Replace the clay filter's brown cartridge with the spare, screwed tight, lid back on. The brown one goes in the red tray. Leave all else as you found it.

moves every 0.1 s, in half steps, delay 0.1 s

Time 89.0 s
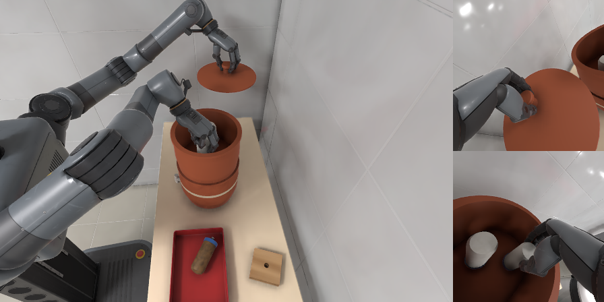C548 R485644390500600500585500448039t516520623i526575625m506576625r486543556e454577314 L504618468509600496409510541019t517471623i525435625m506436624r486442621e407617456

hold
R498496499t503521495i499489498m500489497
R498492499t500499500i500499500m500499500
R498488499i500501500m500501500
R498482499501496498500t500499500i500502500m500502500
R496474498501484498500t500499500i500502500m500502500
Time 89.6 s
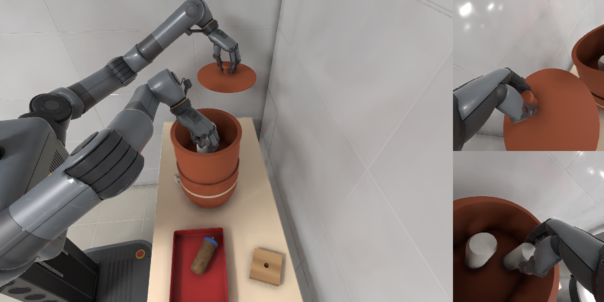C548 R486642391500600500587500450043t516517624i526577625m506577625r486543556e454576314 L505618468509600496409510541019t517471623i525435625m506436624r486442621e407617456

R495474498500466500500t500498500i500503500m500502500
R497484497500436500500t501493500i501506500m500506500r500499504
R500496496500410500500t501494500i500504500m500504500r500499505e522490416
R499500493500400500500t501497500i500501500m500501500r500499505
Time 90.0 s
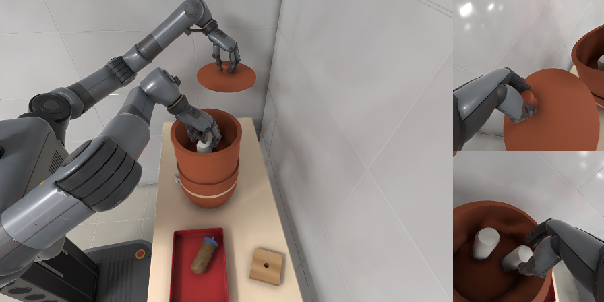C548 R485639391500600500600500491053t516512624i527582625m506582625r487542559e457573302 L504618468509600496409510541019t517471623i525435625m506436624r486442621e407617456

R497500492500398500500r500499505
R498500495500398500500r500499505e522520411
R499500497500398500500
R499500497500402500500r500499503
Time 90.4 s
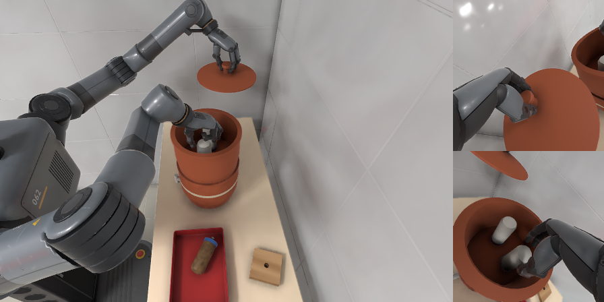C548 R485639390500600499578500563052t517512624i527581625m506581625r487541565e462577283 L504618468509600496409510541019t517471623i525435625m506436624r486442621e407617456

R500500496502406501500
R502498496502408501500r500500501
R501498498500410500500
R500500500500410500500e529588513
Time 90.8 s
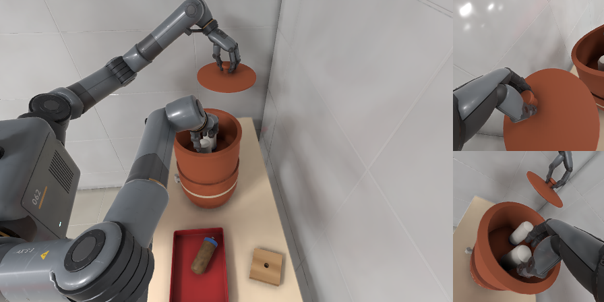C548 R486639389500600499519500598052t517512624i527581625m506581625r487540567e465586277 L504618468509600496409510541019t517471623i525435625m506436624r486442621e407617456

R503502499500404500500e530604535
R504502495500400500500
R501500498498398499500
R497500501498396499500
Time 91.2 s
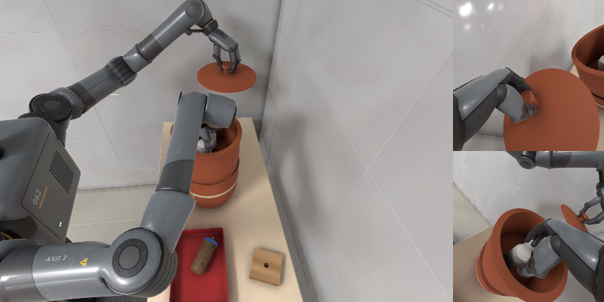C548 R486639389500600500447500585052t517512624i527581625m506581625r487540567e470603288 L505618468509600496409509541019t517471623i525435625m506436624r486442621e407617456

R497500503498398499500e481498618
R497510501498414499500
R498526499498442499500
R498530495498468499500
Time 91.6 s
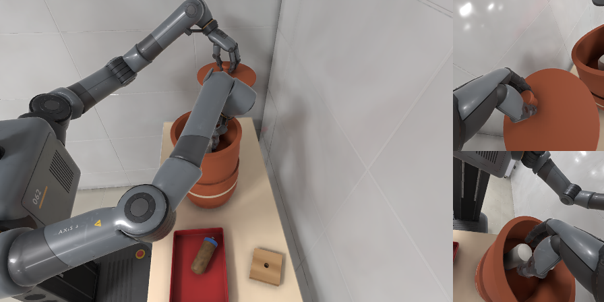C548 R486642390499600501408499538052t517512624i527581625m506581625r487540567e465605309 L504618469509600496409510541019t517471623i525435625m506436624r486442621e407617456

R498516495
hold
hold
hold
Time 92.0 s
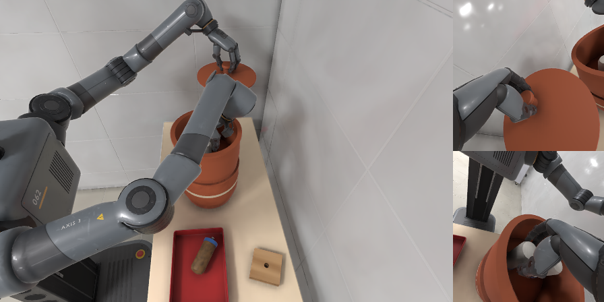C548 R486644390500600500406500533052t517512624i527581625m506581625r487540567e465605311 L504618468509600496409510541019t517471623i525435625m506436624r486442621e407617456

R499498497500498500500t500506500i499494500m500494500
Rt500511500i499489500m500488500
Rt500512500i499488500m500488500
R501498498t500502500i500498500m500498499
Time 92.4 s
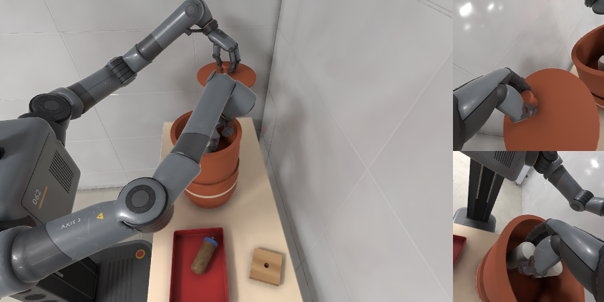C548 R486644390499600500405499532042t516517624i526576626m506576626r487540567e465605311 L504618468509600496409510541019t517471623i525435625m506436624r486442621e407617456

Rt502517496i499492498m500492496r500500498
Rt503533490i499485496m500485494r500500497
Rt504540485i498479494m500480492
Rt504537486i498478494r500500497
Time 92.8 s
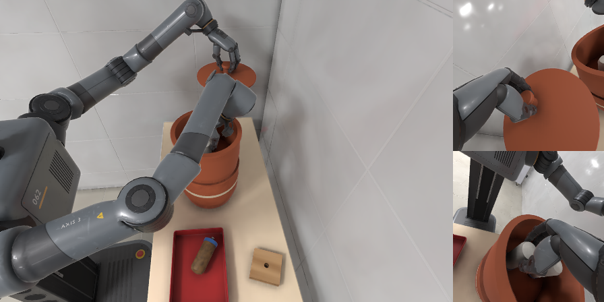C548 R486644390499600500405499532039t517521623i526577625m506576625r487540564e465605311 L504618468509600496409510541019t517471623i525435625m506436624r486442621e407617456

R501498498501516498500t505539485i498475493m500476491r500500497e509492480
R501498498501540498500m500476492
R500498496500566500500i498475494m500477492r500500497
R502498496500590500500
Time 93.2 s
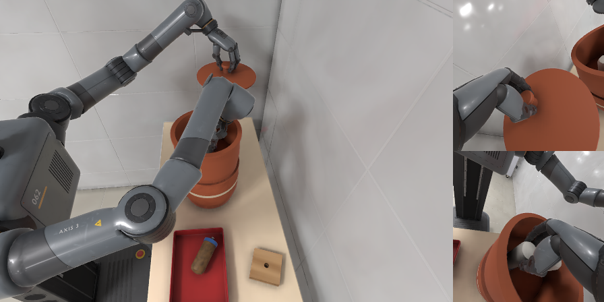C548 R486644390500600500418500557039t517520623i526576625m506575625r487540561e468605301 L504618468509600496409510541019t517471623i525435625m506436624r486442621e407617456

R500498496502604501500e513478386
R500498496502608501500t504540485r500501497
R499498497502604501500e489438421
R499498497504592500500
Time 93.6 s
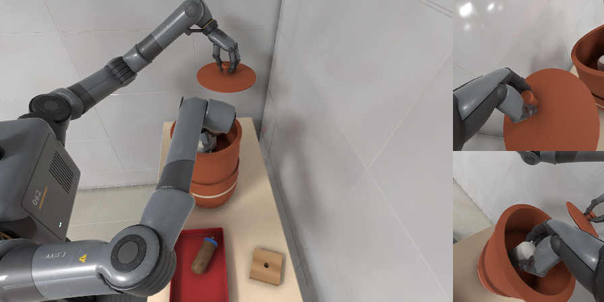C548 R486645390500600499481501598039t517520623i526576625m506575625r487541558e469597281 L504618468509600496409510541019t517471623i525435625m506436624r486442621e407617456

R498498499504586500500
R498498499502586501500r500501499e478436490
R498498499502584501500e476434509
R497498501502586501500
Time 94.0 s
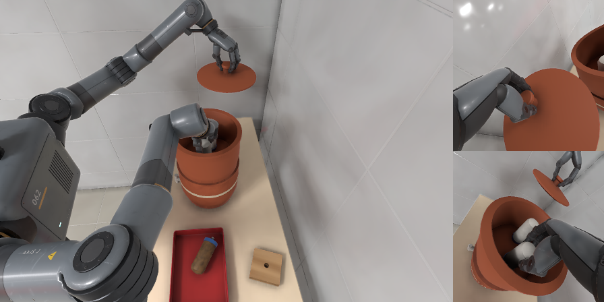C548 R486645390500600499544501590039t517520623i526576625m506575625r487542557e464583278 L504618468509600496409510541019t517471623i525435625m506436624r486442621e407617456

R497498501502598501500
R497498501502608501500e484466565
R499498502502610501500
R499498502500610500500e478480595
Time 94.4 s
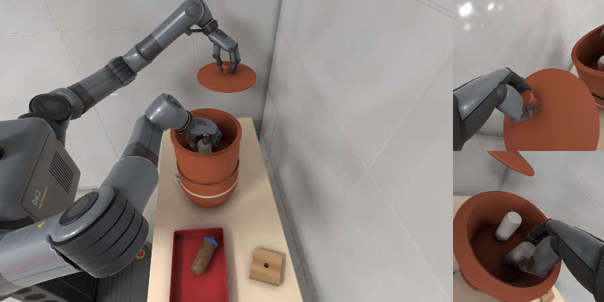C548 R485645390499600500594501533039t516520623i526576625m506575625r486542557e461576291 L504618468509600496409509541019t517471623i525435625m506436624r486442621e407617456

R501498503500610500500
R501498503500604500500t504540485i498478494m500479493
R499498502500586500500e475508581
R499498502500562500500t506539486m500480493
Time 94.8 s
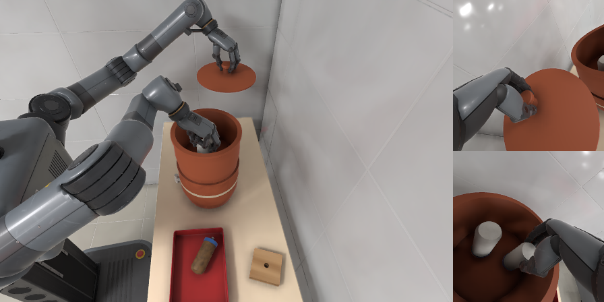C548 R486645390500600500589500455039t514519623i526575625m506575625r486542557e456576310 L504618468509600496409510541019t517471623i525435625m506436624r486442621e407617456

R500498500500532500500t507538487i498480495
R498498499t508537487m500480493
hold
Rt508538487
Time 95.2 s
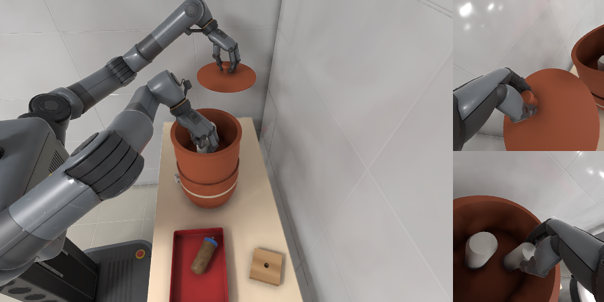C548 R486645390500600500585500448039t515519623i526575625m506575625r486542557e454577314 L504618468509600496409510541019t517471623i525435625m506436624r486442621e407617456

Rt505526493i499487497m500487496
R500494500t501506499i500497499m500497499
R500492500t499499500i500501500m500501500
R499488502t499499500i500501500m500502500
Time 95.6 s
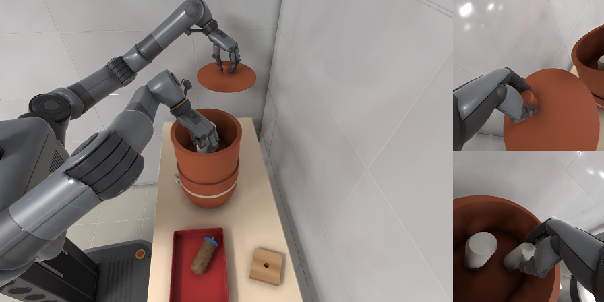C548 R486644390500600500585500448043t514516623i526576625m506576625r486542557e454577314 L505618468509600496409509541019t517471623i525435625m506436624r486442621e407617456

R497480501502494501500t500499500i500502500m500502500
R496476498500480500500t500499500i500503500m500502500
R495478496500460500500t501493500i501507500m500506500r500499502
R495486496500430500500t502495500i500505500m500505500r500499505e516484435
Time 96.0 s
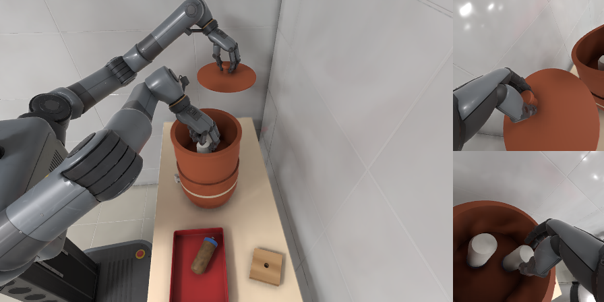C548 R486640391501600500592500461048t514515623i526579625m506579625r487542557e455574310 L504618468509600496409510541019t517471623i525435625m506436624r486442621e407617456

R498496495500408500500t502497500i500502500m500502500r500498507e523490414
R498500495500400500500r500498506
R498500495500398500500t501501500r500499505
R498500495500398500500e521524413
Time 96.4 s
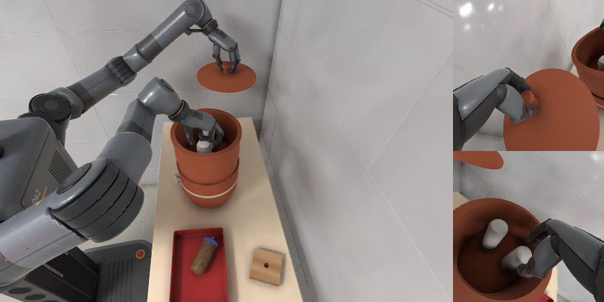C548 R486639390500600500595500532053t516512623i527581625m506581625r487540564e460575291 L504618468509600496409510541019t517471623i525435625m506436624r486442621e407617456

R500500496500398500500r500500502
R499498497500402500500
R499498497500406500500r500500501
R501498498502408501500
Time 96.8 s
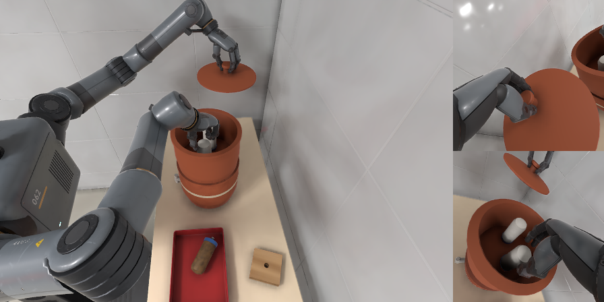C548 R485639390501600499548501588052t516512623i527581625m506581625r487540566e464582278 L504618468509600496409510541019t517471623i525435625m506436624r486442621e407617456

R503500499502410501500e522562494
R503500499500408500500e530596516
R501500498498404499500
R503502497497400501500
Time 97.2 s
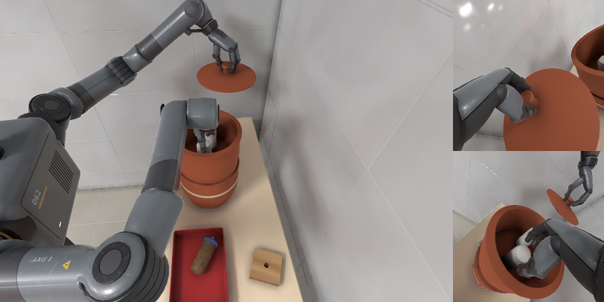C548 R486639389501600500479500598052t517512623i527581625m506581625r487540567e469598281 L505618468509600496409509541019t517471623i525435625m506436624r486442621e407617456

R500500500500398500500
R497498501500396500500
R497500501498398499500e476494618
R496514500498418499500
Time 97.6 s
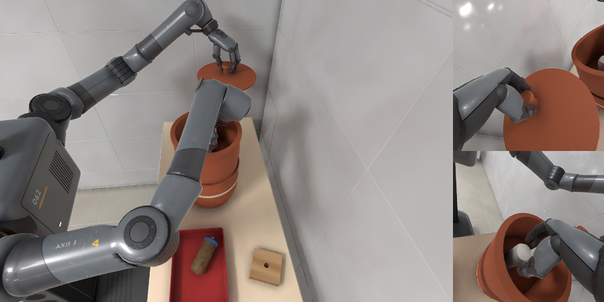C548 R486640390500600501413499549052t517512623i527581625m506581625r487540567e467604302 L505618468509600496409509541019t517471623i525435625m506436624r486442621e407617456

R496530498498448499500
R497528497498472499500
R500510496
hold
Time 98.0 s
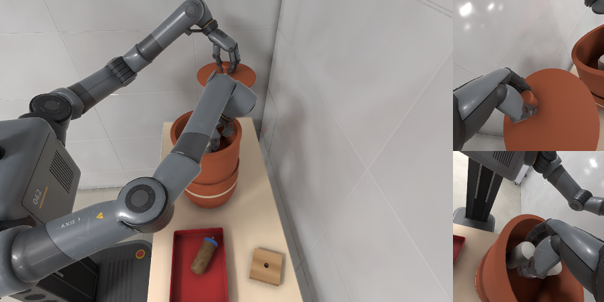C548 R486645390499600501405499532052t517512623i527581625m506581625r487540567e465605311 L504618468509600496409509541019t517471623i525435625m506436624r486442621e407617456

hold
Rt500501500i500499500m500498500
Rt500507500i499493500m500493500
Rt500512500i499488500m500487500
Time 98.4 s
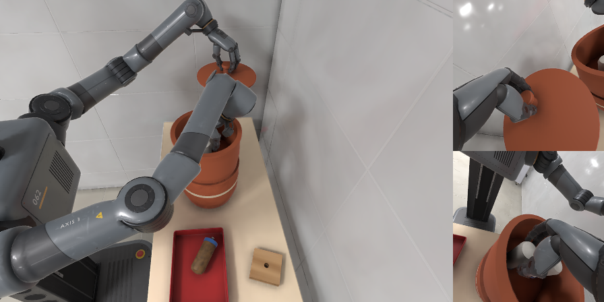C548 R486644390499600500405499533047t517515623i526579625m506578625r487540567e465605311 L504618468509600496409510541019t517471623i525435625m506436624r486442621e408617456

Rt500512500i500495500m500495500
Rt501504499i500498499m500497498
Rt502520496i499491498m500491496r500500498
Rt504534489i499482496m500482493r500500497
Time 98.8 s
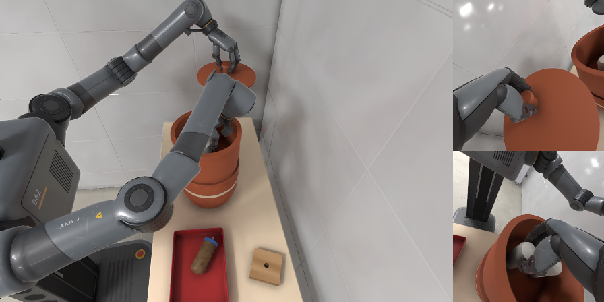C548 R486644390500600500405499533041t517520623i526578625m506577625r487540566e465605311 L504618468509600496409510541019t517471623i525435625m506436624r486442621e407617456

Rt504537487i498478496m500479493
R499498497t504539485i498475494m500476492r500500497
R499498497500518500500r500500497
R499498497500544500500
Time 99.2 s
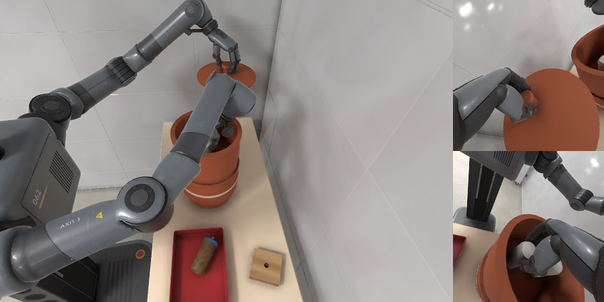C548 R486644390500600500407500538039t516521623i526577625m506576625r487540562e465605309 L504618468509600496409510541019t517471623i525435625m506436624r486442621e407617456

R500498496501572498500r500500497e526496406
R500498496501594498500
R499498497502606501500
R499498497504608502500r500501498e500462402
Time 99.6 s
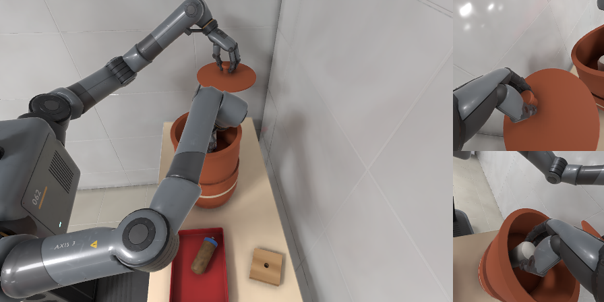C548 R486645390500600499449501586039t516521623i526577625m506576625r487540560e470603288 L504618468509600496409510541019t517471623i525435625m506436624r486442621e407617456

R499498497504600502500e487430426
R498498499502590501500
R498498499502586501500i498477494r500501498
R498498499503584499500
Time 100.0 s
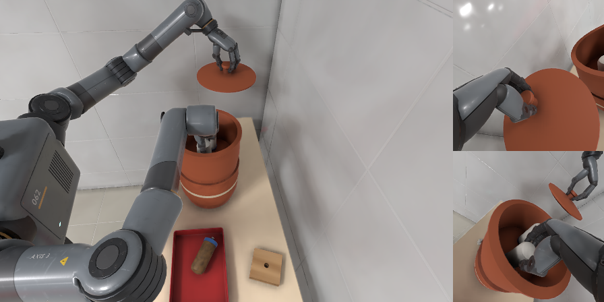C548 R486645390500600499517501598039t516520623i526576625m506575625r487541558e466589277 L504618468509600496409510541019t517471623i525435625m506436624r486442621e407617456

R498498499503584499500e480442511
R497498501502590501500
R499500502502600501500e485462550
R499500502502606501500
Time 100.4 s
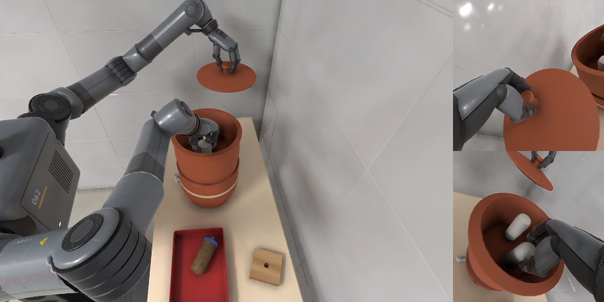C548 R485645390500600499576501565039t515520623i526576625m506575625r487542557e463579283 L504618468509600496409510541019t517471623i525435625m506436624r486442621e407617456

R499498502502608501500t506540484m500478492r500501500e482474586
R501498503502610501500
R501500503500612500500e474494604
R501498503500602500500
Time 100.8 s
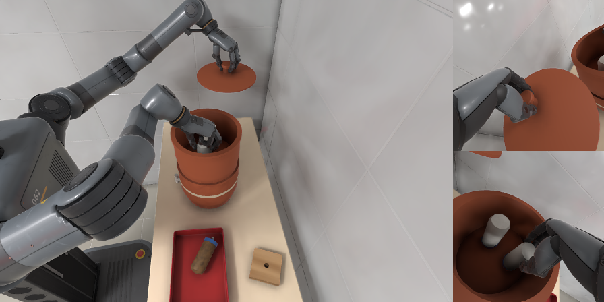C548 R486645390499600500599501488039t515519623i526575624m506574625r486543557e458575303 L504618468509600496409510541019t517471623i525435625m506436624r486442621e407617456

R501498503500582500500t508542485i498480495m500480493
R499498502500554500500
R499498502500526500500
hold
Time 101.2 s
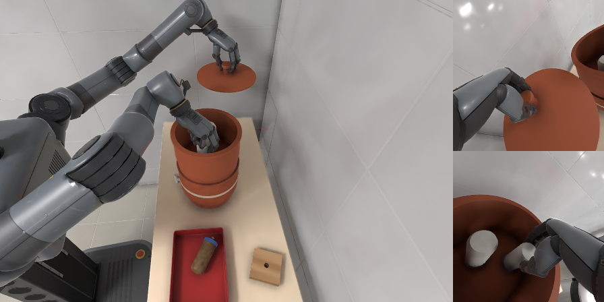C548 R486645390500600500585500448039t514519623i526575624m506574625r486543557e455578314 L504618468509600496409510541019t517471623i525435625m506436624r486442621e407617456

Rt509540485i498481495
hold
Rt505523495i499489498m500489497
R501496503t500502500i500499500m500499500
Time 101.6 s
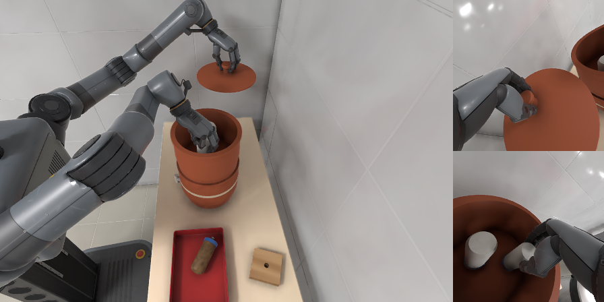C548 R485645390500600500585500448039t515519623i526575625m506574625r486543557e455578314 L504617468509600496409510541019t517471623i525435625m506436624r486442621e407617456

R501492503t499499500i500501500m500501500
R499488502t499499500i500502500m500502500
R497480501502492501500t500499500i500502500m500502500
R496476498500476500500t500499500i500503500m500502500e499480478
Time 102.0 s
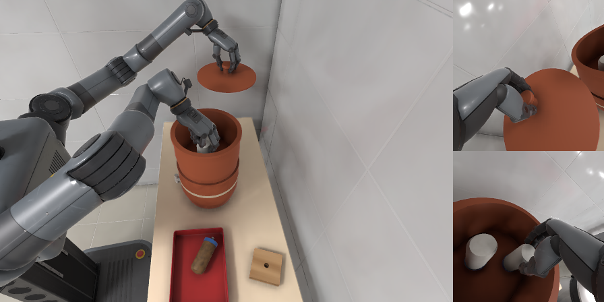C548 R486642391500600500586500449044t514516623i526577625m506577625r486543557e455577313 L505618468509600496409510541019t517471623i525435625m506436624r486442621e407617456

R495478496500454500500t501493500i501507500m500506500r500499503e505478459
R498488495499426502500t502495500i500505500m500504500r500499505e518486429
R498496495499404502500t502497500i500502500r500499505e526496411
R498500495500398500500t502500500r500499506
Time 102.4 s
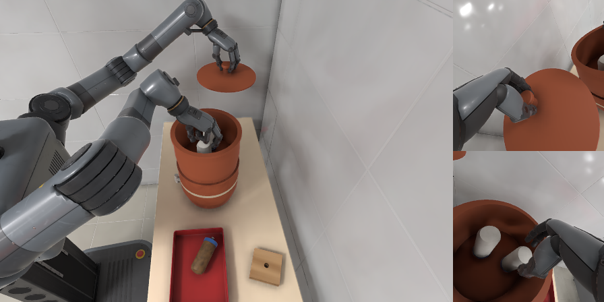C548 R486640390500600499600500499054t516511623i527582625m506581625r487542561e458574300 L504618468509600496409510541019t517471623i525435625m506436624r486442621e407617456

R497500497500398500500t501501500r500499505
R497500497500398500500r500499504e520526415
R499500497502400501500
R500498496502404501500r500500501
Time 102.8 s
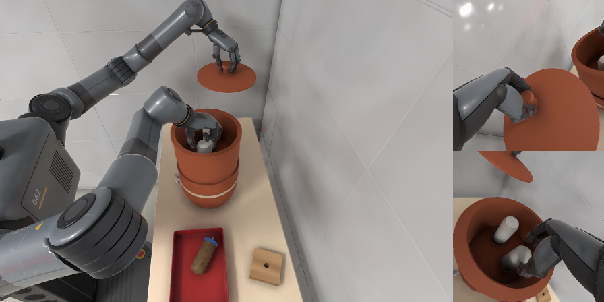C548 R486640390500600499573500568052t516512623i527581625m506581625r487540566e462579282 L504618468509600496409510541019t517471623i525435625m506436624r486442621e407617456

R500500496502406501500r500500501e512532462
R501498498502410501500
R502498501500412500500e526572501
R502500501500406500500e532604521
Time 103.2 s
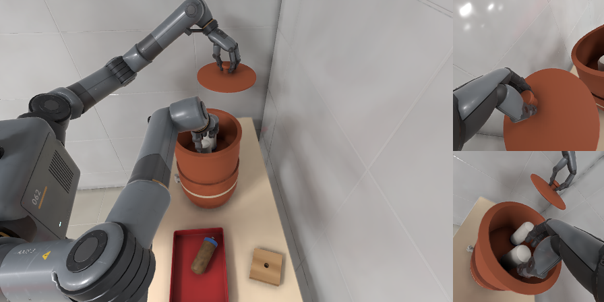C548 R486639390500600499513501599052t516512623i527581625m506581625r487540567e466589277 L504618468509600496410510541019t517471623i525435625m506436624r486442621e407617456

R503502497500400500500
R503500497500400500500
R498498499498398499500
R497498501498396499500
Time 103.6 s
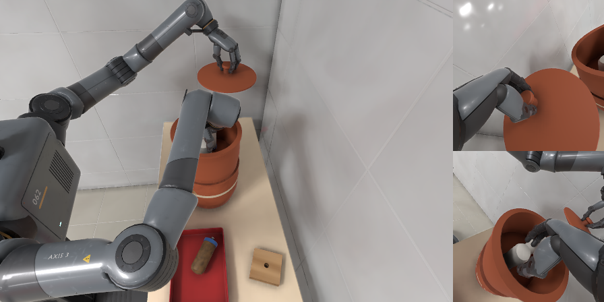C548 R487640390500600500441500581052t516512623i527581625m506581625r487540567e469604291 L505618468509600496409509541019t517471623i525435625m506436624r486442621e407617456

R497502501498400499500e474496618
R496518498498424499500
R496532498499452497500
R497524497499476497500
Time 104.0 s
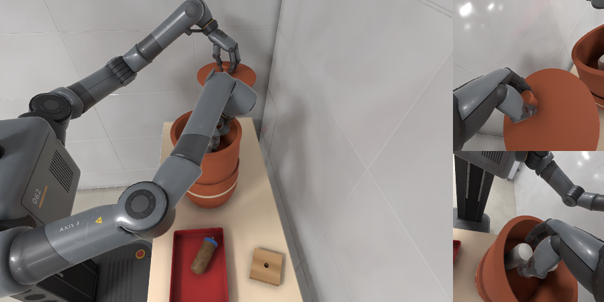C548 R486644390499600501407499536052t516512623i527581625m506581625r487540567e465605310 L504618469509600496409510541019t517471623i525435625m506436624r486442621e407617456

hold
R499498497
hold
Rt500503500i500498500m500497499
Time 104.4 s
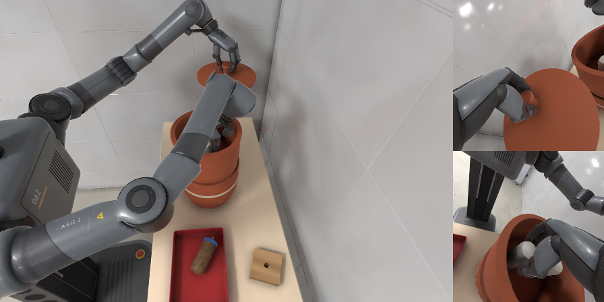C548 R486645390500600500405500532052t516512623i527581625m506581625r487540567e465605311 L504618468509600496409510541019t517471623i525435625m506436624r486442621e407617456

Rt500508500i499492500m500491499
Rt500512500i499488500m500487500
Rt500504500i500499500m500498500
Rt501507499i500497499m500497499r500500499
